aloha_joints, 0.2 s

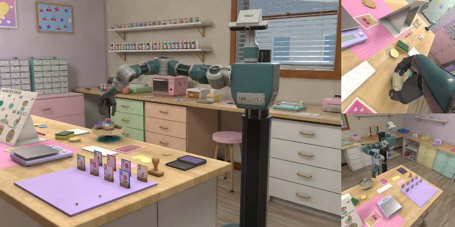R joints 44 102 -48 100 60 -86 93, 367 -628 175, 0 0 -100, 1 -100 0, 44, tips 14 17 124, 24 77 125, 7 76 125, -10 41 65, -21 39 59. Torso joints 629. Base. Camera 1744 473 459, -87 -47 -16, -48 88 0
[0.761, 1.781, -0.844, 1.739, 1.052, -1.494, 1.631, 0.46, 0.014, 0.017, 0.124, 0.024, 0.077, 0.125, 0.007, 0.076, 0.125, -0.010, 0.041, 0.065, -0.021, 0.039, 0.059, 0.629, 0.000, 0.000, 0.000]

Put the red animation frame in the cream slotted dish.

[0.768, 1.660, -0.763, 1.771, 0.977, -1.507, 1.508, 0.46, 0.014, 0.017, 0.124, 0.024, 0.076, 0.125, 0.006, 0.077, 0.125, -0.010, 0.041, 0.065, -0.021, 0.039, 0.059, 0.629, 0.000, 0.000, 0.000]
